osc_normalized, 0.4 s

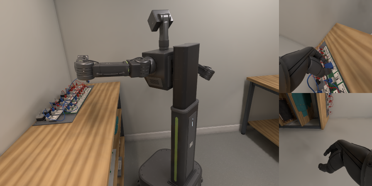R 344 -496 138, 51 -52 -68, 78 61 12, 17, tips 13 19 104, 13 60 105, 5 36 62, -8 34 55, -18 33 50. L 574 272 190, 14 9 -99, -75 65 -5, 6, tips 13 -26 105, 14 -51 106, 5 -38 53, -9 -36 47, -19 -35 43. Base. Camera -546 923 526, 63 -69 -36, -76 -65 -6

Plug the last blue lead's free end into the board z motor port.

[0.000, 0.000, 0.000, 0.000, 0.000, 0.000, 0.60, 0.000, 0.000, 0.000, 0.000, 0.000, 0.000, 0.000, 0.000, 0.000, 0.000, 0.000, 0.000, 0.000, 0.000, 0.000, 0.108, 0.266, -0.047, 0.337, -0.294, -0.020, 1.00, 0.000, 0.000, 0.000, 0.000, 0.000, 0.000, 0.000, 0.000, 0.000, 0.000, 0.000, 0.000, 0.000, 0.000, 0.000, 0.000, 0.000, 0.000]
